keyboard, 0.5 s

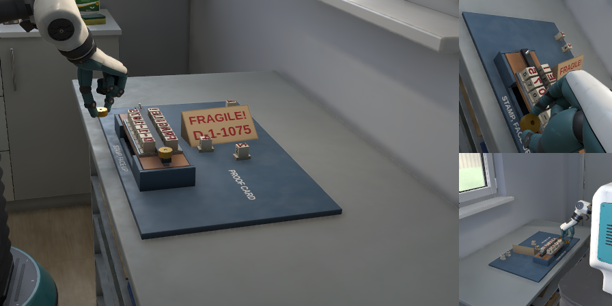R -234 423 1133, 0 100 0, 56 0 83, 10, tips 14 30 124, 15 65 125, 7 45 62, -10 43 56, -22 42 51. Base. Camera 548, 2 41 91, 100 -5 0

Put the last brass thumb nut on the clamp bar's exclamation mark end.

> d33 f5 w98 e14 x10
